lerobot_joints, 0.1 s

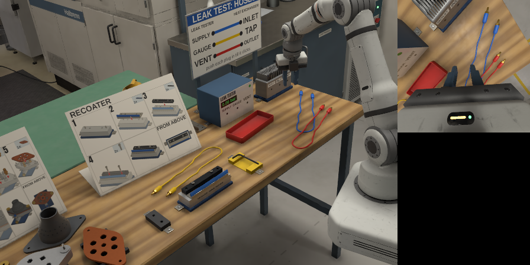R joints 39 27 95 -3 49 17, 507 -369 141, 9 -12 -99, -81 -59 0, 30. Torso joints 521. Base. Camera -93 1152 920, 49 -70 -52, -85 -53 -9
{"j1.pos": 38.7, "j2.pos": 27.2, "j3.pos": 95.5, "j4.pos": -2.8, "j5.pos": 49.3, "j6.pos": 16.7, "grip.pos": 28, "t1.pos": 521.0, "forward.pos": 0.0, "left.pos": 0.0, "turn_left.pos": 0.0}

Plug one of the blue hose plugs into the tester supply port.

{"j1.pos": 42.0, "j2.pos": 33.1, "j3.pos": 89.7, "j4.pos": -4.2, "j5.pos": 47.8, "j6.pos": 19.7, "grip.pos": 28, "t1.pos": 521.0, "forward.pos": -0.1, "left.pos": 0.0, "turn_left.pos": 0.0}
